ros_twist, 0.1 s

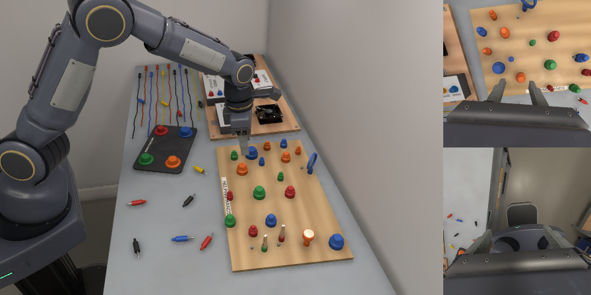R 304 54 324, 0 0 -100, 0 -100 0, 110. L 115 681 104, 5 10 -99, 85 -52 -1, 50. Base. Camera 711 338 671, -70 32 -64, 44 90 -3

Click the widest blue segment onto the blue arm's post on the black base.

right_twist: {linear: {x: 0.000, y: 0.000, z: 0.000}, angular: {x: 0.00, y: 0.00, z: 0.00}}
right_gripper: {position: 0.110}
left_twist: {linear: {x: -0.104, y: 0.118, z: -0.087}, angular: {x: 0.04, y: -0.05, z: 0.49}}
left_gripper: {position: 0.050}
cmd_vel: {linear: {x: 0.000, y: 0.000}, angular: {z: 0.00}}
